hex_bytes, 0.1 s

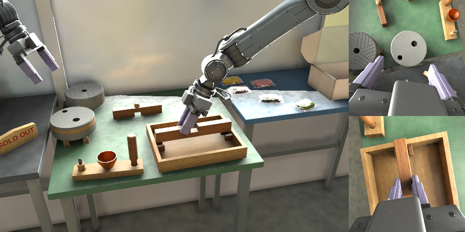R 19 552 868, -44 89 -12, -24 1 97, 23. L -420 406 978, 48 87 -10, -19 0 -98, 94. Base. Camera 1346, -1 51 86, 100 2 0

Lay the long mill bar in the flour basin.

7F380081C800800800E01800800800800800800000800800800
